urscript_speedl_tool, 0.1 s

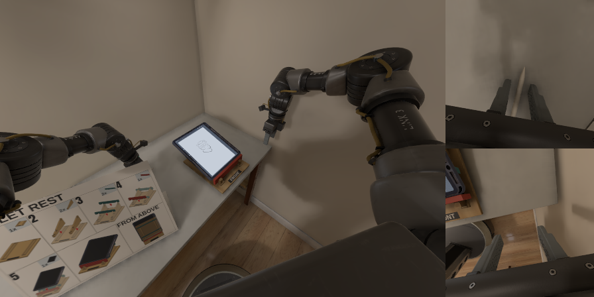R 232 491 558, -1 100 0, 65 0 76, 59. L -387 619 454, 14 98 16, 75 0 -66, 30. Base. Camera 633, 0 71 71, 100 0 0

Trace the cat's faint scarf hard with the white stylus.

speedl(in_tool([0.000, 0.000, 0.000, 0.00, 0.00, 0.00]), a=5) # right
rq_move(117) # right
speedl(in_tool([0.000, 0.000, 0.000, 0.00, 0.00, 0.00]), a=5) # left
rq_move(167) # left
set_base([0.000, 0.000, 0.00])
